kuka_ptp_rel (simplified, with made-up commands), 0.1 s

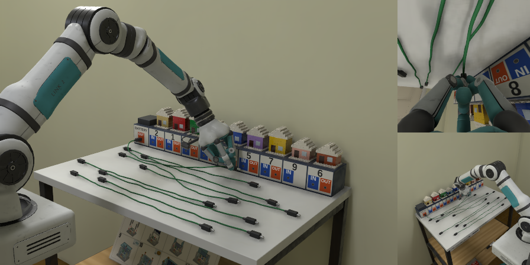R joints -3 42 81 -39 52 57, 737 -92 40, 20 -49 -85, 81 -41 43, 16, tips 0 13 126, -13 11 111, 9 6 142, 14 -19 84, -9 -6 143. Torso joints 541. Base. Camera -357 -831 504, 76 60 -27, 62 -78 2

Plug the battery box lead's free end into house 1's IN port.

PTP_REL {A1 -0.59, A2 -2.12, A3 3.45, A4 -0.47, A5 -4.18, A6 -4.71}
GRIP(22.3)
